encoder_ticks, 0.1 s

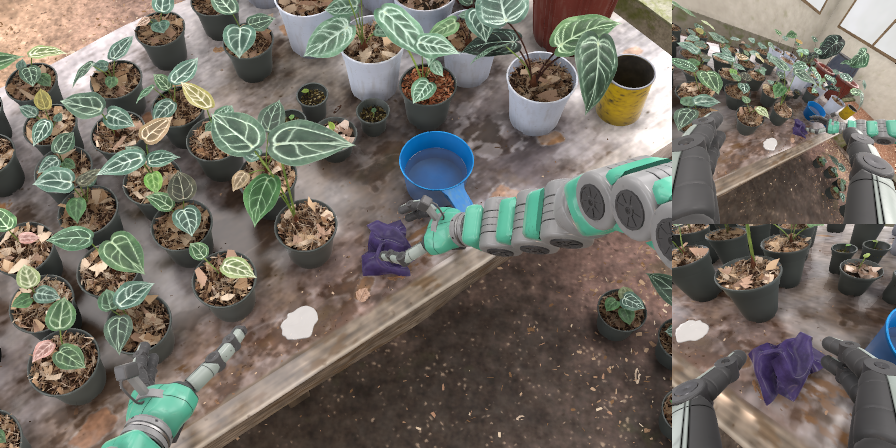R joints -28 24 15 20 118 10 -67, 815 91 83, 59 54 -61, 67 -74 0, 83, tips 0 -50 146, 12 49 147, -12 49 147. L joints 38 12 26 26 35 17 -12, 601 488 370, 79 -48 -39, -33 -86 39, 126, tips 0 75 145, 12 -74 147, -12 -74 147. Camera 89 400 1355, 52 -14 -84, -36 -93 -7
1725,2322,2213,2274,3392,2160,1288,83,0,-50,146,12,49,147,-12,49,147,2481,2181,2340,2342,2449,2236,1908,126,0,75,145,12,-74,147,-12,-74,147

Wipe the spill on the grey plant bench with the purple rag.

1722,2327,2212,2271,3394,2161,1296,75,0,-44,146,12,45,147,-12,45,147,2481,2181,2340,2342,2449,2236,1908,126,0,75,145,12,-74,147,-12,-74,147
